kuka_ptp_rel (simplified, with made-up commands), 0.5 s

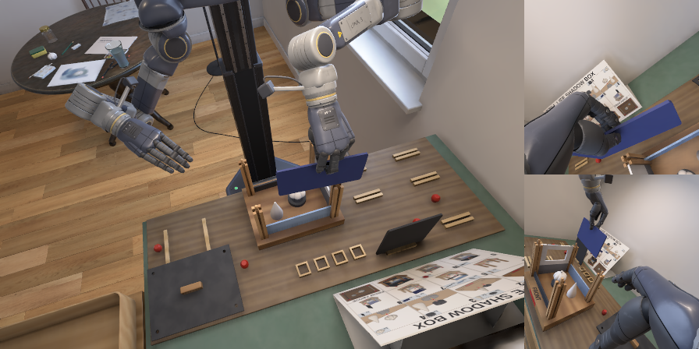R joints 78 47 -42 110 92 -94 -17, 410 -275 1157, 13 39 -91, 78 53 34, 96, tips 15 -12 123, 21 106 124, 4 106 125, -13 107 122, -28 104 102. L joints 21 108 -89 79 76 -75 62, 593 49 1189, 0 0 -100, -100 1 0, 0, tips 15 -39 125, 25 -53 126, 7 -56 126, -10 -43 56, -22 -42 51. Torso joints 667. Base. Camera 953 -127 1708, -59 7 -80, 27 95 -12

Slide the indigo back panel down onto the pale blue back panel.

R: PTP_REL {A1 -0.14, A2 0.28, A3 0.11, A4 0.08, A5 0.11, A6 0.02, A7 0.33}
L: PTP_REL {A1 -8.02, A2 -0.38, A3 -1.87, A4 -1.39, A5 -1.90, A6 -2.13, A7 6.05}
SET_torso({t1 -1.5})
